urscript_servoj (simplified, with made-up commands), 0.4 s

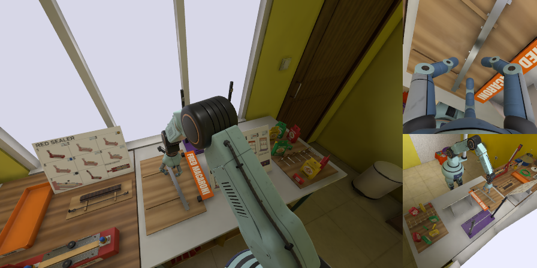R joints -14 46 89 8 39 94, 546 164 893, 2 11 -99, 7 -99 -11, 50, tips 0 -33 146, 28 17 147, -28 17 147. Torso joints 318. Base. Camera 47 180 1578, 70 -26 -66, -35 -94 0
servoj([-0.2429, 0.7966, 1.5551, 0.1363, 0.6783, 1.6429])
rq_move(166)
set_thumb([0.000, -0.033, 0.146])
set_index([0.028, 0.017, 0.147])
set_middle([-0.028, 0.017, 0.147])
set_torso([0.318])
set_base([0.000, 0.000, 0.0000])

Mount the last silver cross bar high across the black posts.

servoj([-0.2799, 0.8895, 1.5381, -0.0338, 0.6428, 1.7360])
set_index([0.029, 0.017, 0.147])
set_base([0.000, 0.000, 0.0001])
